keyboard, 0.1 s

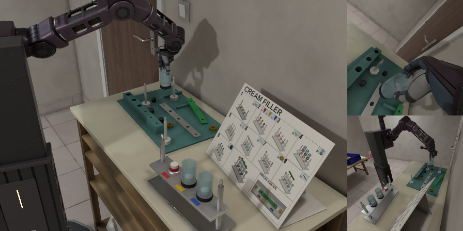R -42 655 1449, 1 100 0, -39 0 92, 40, tips 12 12 104, 20 65 106, 5 64 105, -9 35 47, -18 35 43. Base. Camera 862, 0 52 85, 100 1 0

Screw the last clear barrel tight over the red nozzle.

> x15 B 0 0 -1.8
